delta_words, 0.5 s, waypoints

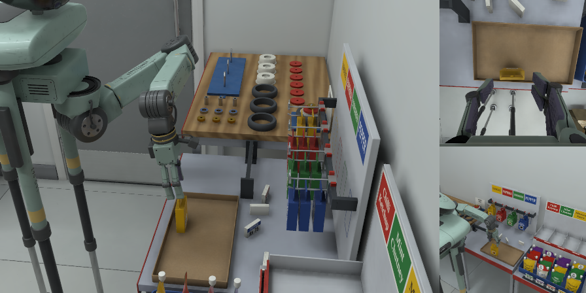R -117 768 1053, 16 99 -2, -7 0 -100, 74. Base. Camera 918, 0 52 85, 100 0 0

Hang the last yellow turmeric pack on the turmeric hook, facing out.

R right 2 down 64 B500500500
